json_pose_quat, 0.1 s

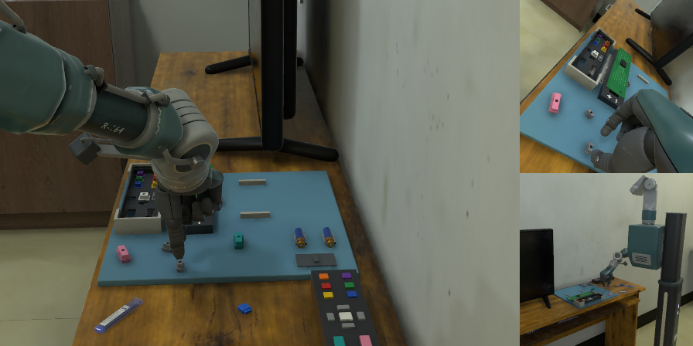R 410 -188 55, 1 6 -100, 30 95 6, 10, tips 15 29 125, 15 64 125, 7 44 74, -10 40 66, -22 39 59. Base. Camera 253 -1047 516, 27 88 -39, 95 -30 -1
{"arm": {"position": [0.410, -0.188, 0.055], "rotation": [0.003, 0.152, 0.988, 0.031], "gripper": 0.010, "thumb": [0.015, 0.029, 0.125], "index": [0.015, 0.064, 0.125], "middle": [0.007, 0.044, 0.074], "ring": [-0.010, 0.040, 0.066], "little": [-0.022, 0.039, 0.059]}, "base": [0.000, 0.000, 0.000]}

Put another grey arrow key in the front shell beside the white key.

{"arm": {"position": [0.409, -0.188, 0.047], "middle": [0.007, 0.044, 0.073], "ring": [-0.010, 0.040, 0.065], "little": [-0.021, 0.039, 0.059]}}
